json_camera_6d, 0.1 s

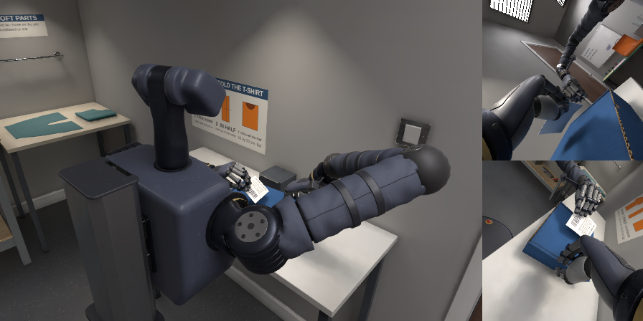R 173 166 1040, -2 90 44, -80 -28 53, 10, tips 15 34 124, 21 59 125, 4 60 125, -12 60 122, -27 62 109. L 13 96 1109, 82 57 -2, -37 56 74, 0, tips 15 -41 124, 21 -53 126, 4 -53 125, -13 -51 122, -28 -51 109. Base. Camera 1549, 1 -90 -44
{"right": {"position": [0.173, 0.166, 1.040], "rotation": [-0.597, 0.348, -0.723, -0.802, -0.277, 0.530], "gripper": 0.010, "thumb": [0.015, 0.034, 0.124], "index": [0.021, 0.059, 0.125], "middle": [0.004, 0.060, 0.125], "ring": [-0.012, 0.060, 0.122], "little": [-0.027, 0.062, 0.109]}, "left": {"position": [0.013, 0.096, 1.109], "rotation": [-0.429, 0.605, -0.671, -0.368, 0.561, 0.741], "gripper": 0.000, "thumb": [0.015, -0.041, 0.124], "index": [0.021, -0.053, 0.126], "middle": [0.004, -0.053, 0.125], "ring": [-0.013, -0.051, 0.122], "little": [-0.028, -0.051, 0.109]}, "base": [0.000, 0.000, 0.000]}

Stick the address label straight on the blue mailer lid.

{"right": {"position": [0.173, 0.166, 1.040], "rotation": [-0.597, 0.348, -0.723, -0.802, -0.277, 0.529], "gripper": 0.010, "thumb": [0.015, 0.035, 0.124], "index": [0.021, 0.060, 0.125], "middle": [0.004, 0.060, 0.125], "ring": [-0.012, 0.061, 0.122], "little": [-0.027, 0.063, 0.109]}, "left": {"position": [0.016, 0.099, 1.110], "rotation": [-0.447, 0.619, -0.646, -0.342, 0.548, 0.763], "gripper": 0.000, "thumb": [0.016, -0.049, 0.121], "index": [0.021, -0.046, 0.123], "middle": [0.004, -0.050, 0.124], "ring": [-0.013, -0.050, 0.121], "little": [-0.028, -0.050, 0.109]}, "base": [0.000, 0.000, 0.000]}
